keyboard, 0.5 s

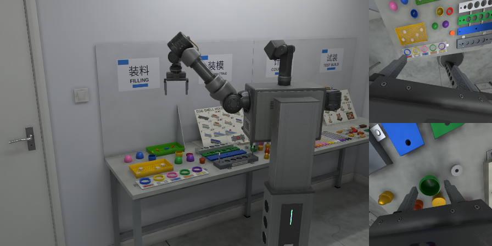R 488 814 2209, 0 100 0, -30 0 95, 66. L -50 373 1908, 0 100 0, 100 0 8, 110. Base. Camera 1660, 0 28 96, 100 0 0

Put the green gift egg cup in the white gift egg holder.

R> f10
